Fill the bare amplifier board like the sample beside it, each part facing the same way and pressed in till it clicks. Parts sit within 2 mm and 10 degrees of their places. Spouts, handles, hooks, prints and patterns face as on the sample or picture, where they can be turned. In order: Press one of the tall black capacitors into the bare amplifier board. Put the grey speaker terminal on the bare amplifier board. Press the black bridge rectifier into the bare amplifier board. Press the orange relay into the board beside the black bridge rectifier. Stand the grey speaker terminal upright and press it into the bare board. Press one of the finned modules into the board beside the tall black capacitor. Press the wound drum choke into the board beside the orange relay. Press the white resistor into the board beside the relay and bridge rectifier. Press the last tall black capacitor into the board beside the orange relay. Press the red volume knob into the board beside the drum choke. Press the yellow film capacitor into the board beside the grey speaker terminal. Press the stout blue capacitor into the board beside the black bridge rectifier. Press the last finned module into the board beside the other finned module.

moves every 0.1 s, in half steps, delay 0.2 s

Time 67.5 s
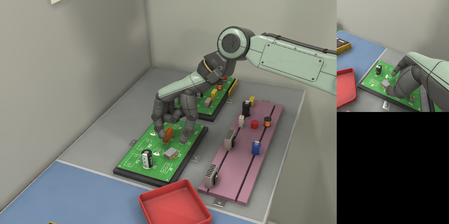C534 R493630422485595471410500544020t519529649i520584650m508552589r486548579e600577379

hold
hold
R500496500t500498500i499501500
R500488500
R500480500
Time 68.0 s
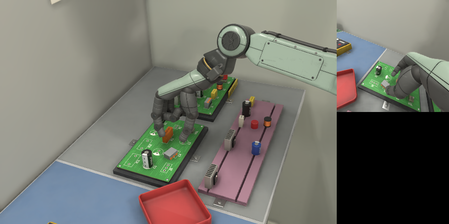C534 R493629422486595471410500544020t519529649i520584650m508552589r486548579e600577379

R500476500
R500482500497506501500
R503492499496514502500
R506500494493526503500
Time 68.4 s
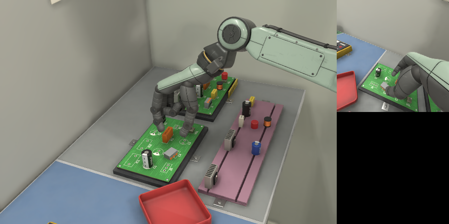C534 R493625422485595471410500544023t519527649i520585650m508552589r486548579e600577379

R507500492492538505500
R508500491493544508500
R506500490493546508500
R506502490493544508500
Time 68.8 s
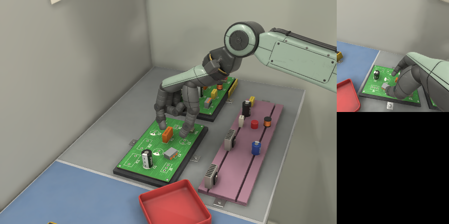C534 R494624421475592471423500564023t519527649i520585650m508552589r486548579e605578375

R508502491493542508500
R508502491495542509500
R506502490497540510500
R506502490497538510500
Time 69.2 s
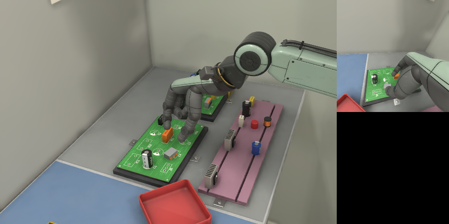C534 R495624419461589477449500586023t519527649i520585650m508552589r486548579e613577371

R504502489497538510500
R503502490497538510500
R503502490498538508500
R504502489498540508500
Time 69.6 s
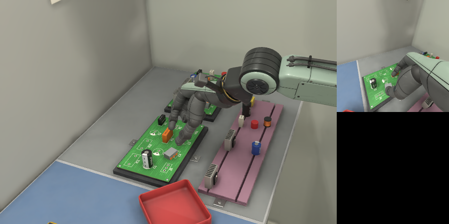C534 R496624417449585488476500597023t519527649i520585650m508552589r486548579e618577370

R504500489499542509500
R504500489501544510500
R503502488502546513500
R504504486502550513500
